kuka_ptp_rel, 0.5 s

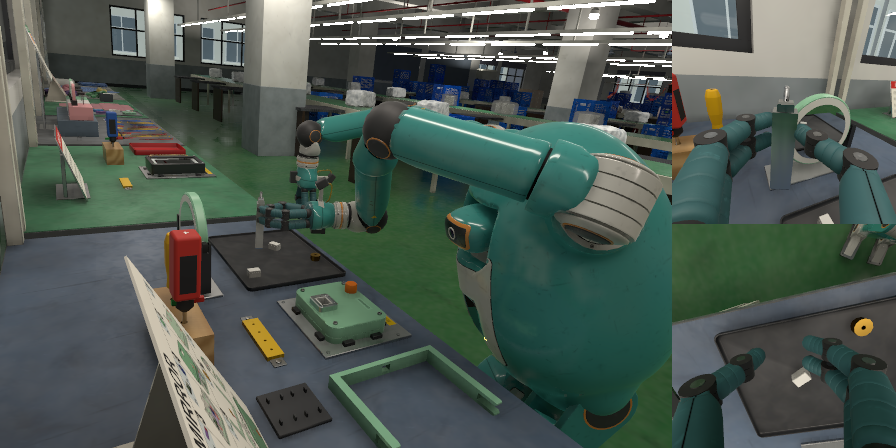R joints 80 90 -68 98 95 -79 -82, 480 -419 86, 1 -1 -100, -34 94 -1, 37, tips 0 -28 145, 12 27 147, -12 27 146. L joints 128 -1 -118 87 -143 104 50, 553 -109 189, 99 16 1, 16 -99 0, 18, tips 0 18 144, 12 -17 146, -12 -17 146. Torso joints 438. Base. Camera 447 816 483, -5 -95 -31, -100 2 9

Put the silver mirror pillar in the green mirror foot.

R: PTP_REL {A1 -0.03, A2 -0.12, A3 -0.02, A4 -0.25, A5 0.02, A6 0.00, A7 -0.16}
R: GRIP(37.6)
L: PTP_REL {A1 -0.08, A2 -0.07, A3 -0.02, A4 -0.25, A5 -0.03, A6 -0.15, A7 -0.12}
L: GRIP(3.2)
SET_base({forward -64.7, left -26.7, turn_left 7.82})
